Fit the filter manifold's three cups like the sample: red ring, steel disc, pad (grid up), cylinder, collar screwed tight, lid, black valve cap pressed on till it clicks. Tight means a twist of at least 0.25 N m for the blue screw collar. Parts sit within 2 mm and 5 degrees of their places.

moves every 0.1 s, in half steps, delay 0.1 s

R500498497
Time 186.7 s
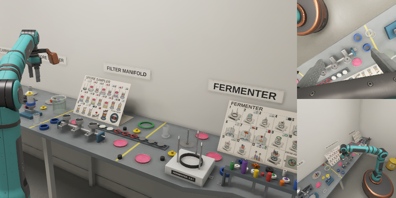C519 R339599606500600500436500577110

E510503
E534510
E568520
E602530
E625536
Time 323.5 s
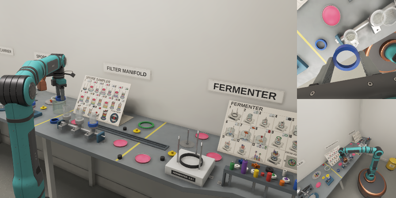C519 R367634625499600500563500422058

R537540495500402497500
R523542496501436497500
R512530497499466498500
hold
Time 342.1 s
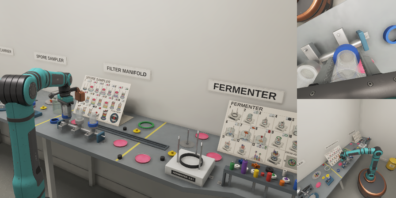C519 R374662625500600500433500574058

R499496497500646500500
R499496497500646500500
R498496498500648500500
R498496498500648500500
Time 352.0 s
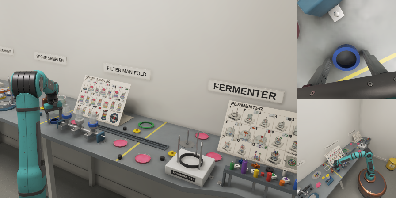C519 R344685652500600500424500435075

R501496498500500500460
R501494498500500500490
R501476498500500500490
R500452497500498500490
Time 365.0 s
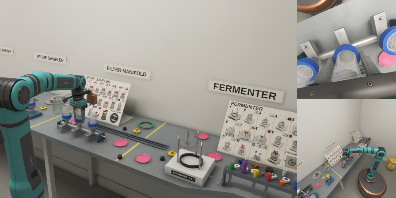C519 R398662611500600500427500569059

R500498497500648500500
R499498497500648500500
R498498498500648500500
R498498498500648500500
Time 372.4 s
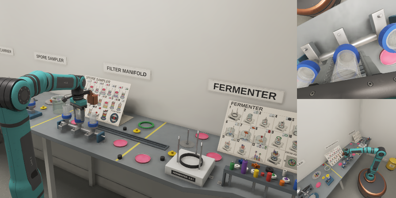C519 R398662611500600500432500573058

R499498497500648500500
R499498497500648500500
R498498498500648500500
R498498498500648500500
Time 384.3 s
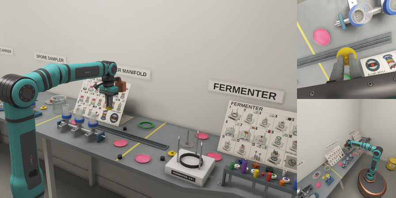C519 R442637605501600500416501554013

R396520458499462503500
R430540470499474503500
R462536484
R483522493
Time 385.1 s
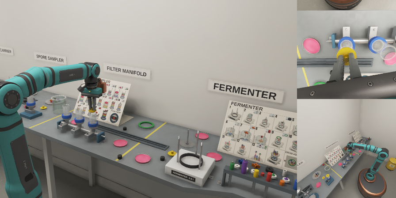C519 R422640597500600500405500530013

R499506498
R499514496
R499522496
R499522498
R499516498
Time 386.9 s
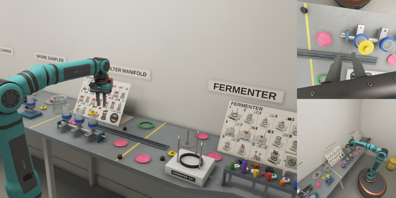C519 R439632591499600501401499515025

R672544435500454498500
R675552436498454498500
R673554436498454498500
R673554436498454498500
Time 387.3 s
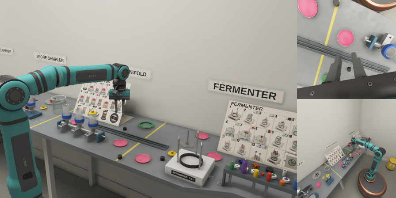C519 R466638582499600501401499490025

R672554437500456498500
R674554437500456498500
R672558438499458498500
R672562439499460497500
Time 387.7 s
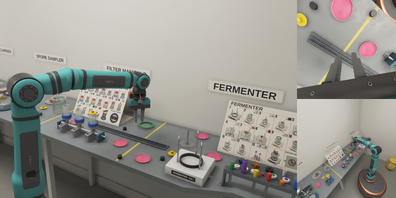C519 R494647572499600501406500466025

R666572439498460499500
R662580441498462499500
R649594445498462499500
R634602452499466497500
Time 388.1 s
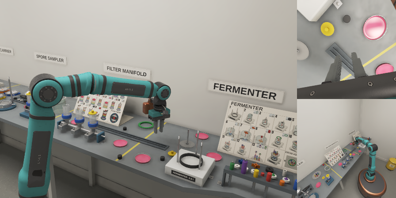C519 R520658562499600500415499447025

R598598465499474497500
R564584478500484497500
R530554488
hold
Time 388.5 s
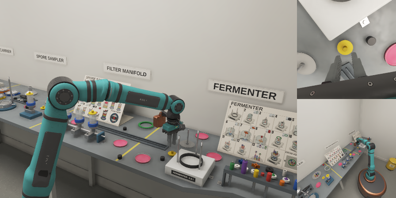C519 R536673557499600500424500435025

hold
hold
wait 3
R497498503
hold
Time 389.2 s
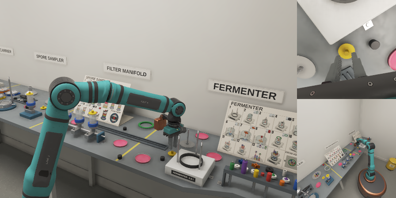C519 R537676556500600500424500435025

hold
R496496502
hold
hold
R498512499
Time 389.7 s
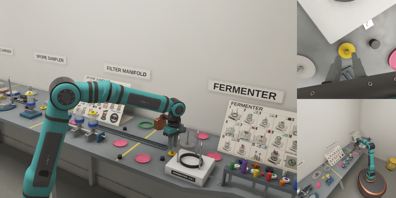C519 R537676557500600500424500435025

R498528499
R497542497
R497544497
R497530497
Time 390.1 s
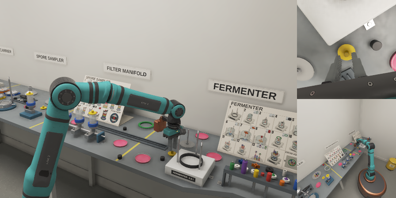C519 R537679557500600500424500435025

R498516499500500500496
hold
R497498500500500500496
hold
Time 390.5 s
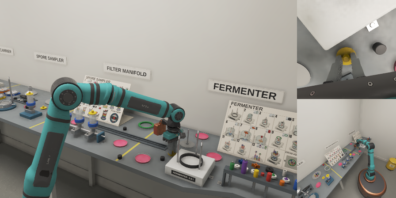C519 R537683556500600500424500435021

R497496500500500500496
hold
R500498500500500500496
hold
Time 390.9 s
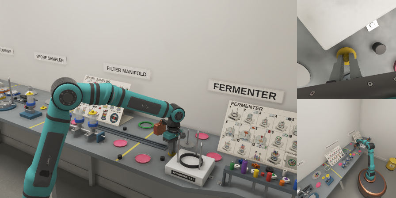C519 R537683556500600500424500435013

R497494500
R494476500
R486452504
R460420516
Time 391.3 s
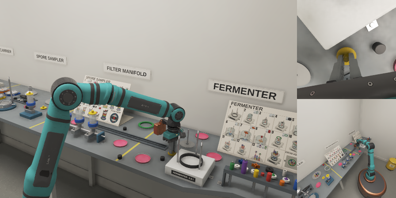C519 R537683556500600500424500435013

R427400530
R391394546
R367400557
R351414562
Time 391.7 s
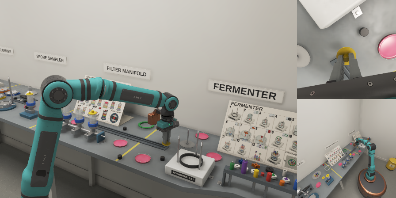C519 R526668561500600500424500435013

R343422566
R340430566
R338434566
R336438565
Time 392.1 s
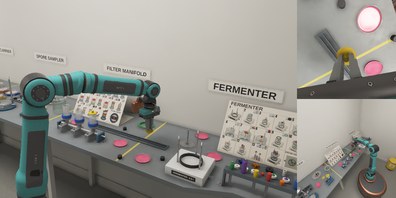C519 R502655571500600500424500435013

R336442565
R335444563502502501500
R335446563
R332446564
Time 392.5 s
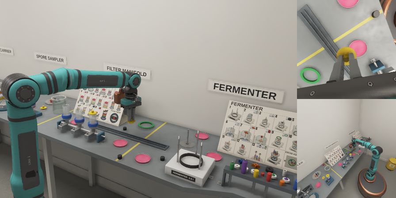C519 R479647581501600500424500435013

R332446565
R334448563
R334448564
R332448562
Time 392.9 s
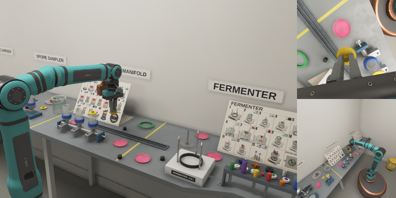C519 R453639591501600500423500436013

R332450562
R329460563
R329472562
R335502559
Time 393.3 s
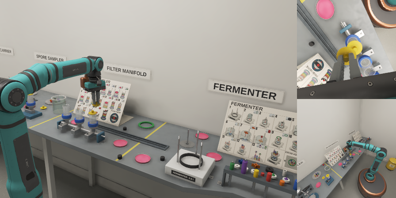C519 R427631601501600500423500436013

R348530552
R385552539
R424556525
R463542513
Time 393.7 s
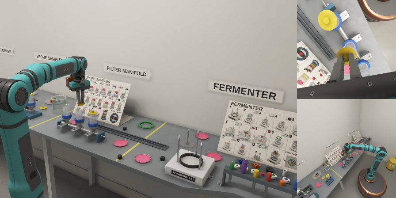C519 R401635610501600500424500436013

hold
hold
hold
hold
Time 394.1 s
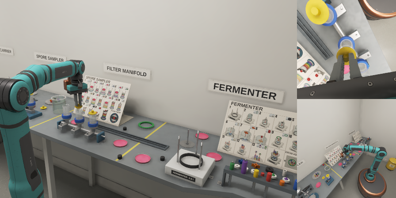C519 R398639612500600500423500436013

hold
hold
R501498496
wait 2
R501506496
R501514496
R501522496
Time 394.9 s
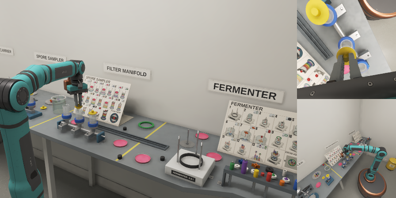C519 R398640611500600500423500436013

R500522497
R498516499
R500510497500500500512
hold
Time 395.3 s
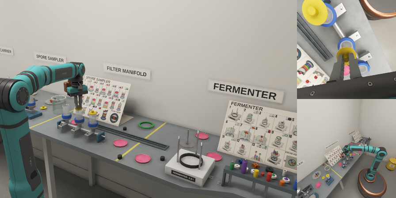C519 R398643611500600500424500436013

hold
hold
R498494499
R498474499
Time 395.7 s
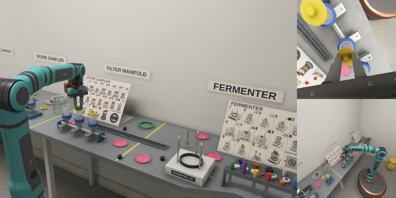C519 R398644611500600500423500436025

R493450502
R472426524
R445418550
R411432584
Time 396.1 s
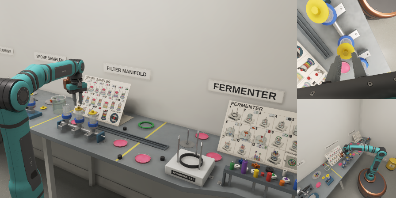C519 R396636613500600500423500436025

R387456609
R371484624500502500500
R363508631
R361526631
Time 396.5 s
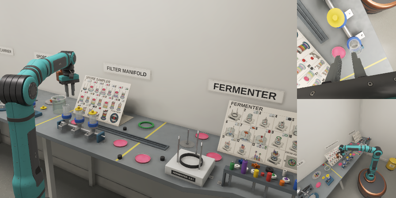C519 R379630630500600500423500436025

R363538630
R364544629
R364546629
R364546629
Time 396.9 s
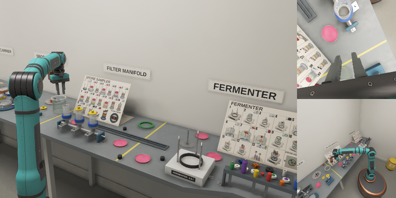C519 R358635651501600499423500436025

R363548628502502501500
R363550628
R364552627
R368558627
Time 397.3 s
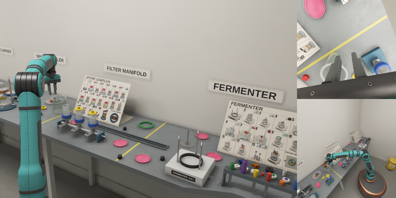C519 R336643671501600499422500437025

R371564627
R380576629
R390586629
R405600623
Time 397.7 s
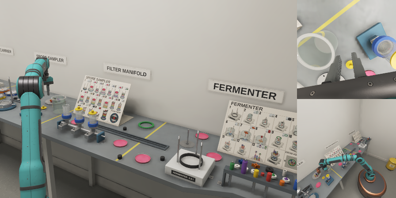C519 R316653692501600499422500437025

R419610612
R443604583502502501500
R465586552
R484554523
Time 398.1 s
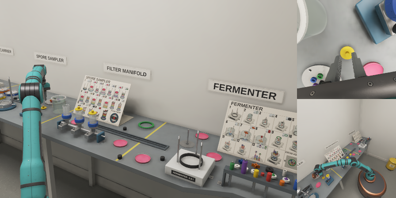C519 R304671709500600499422500437025

hold
hold
hold
hold
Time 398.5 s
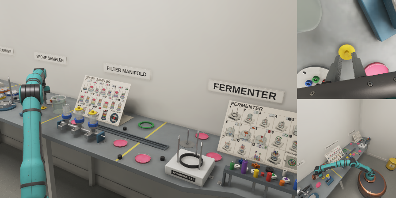C519 R302676711500600500422500438025

R498512499
R497526500
R497540500
R497542500
R498530499
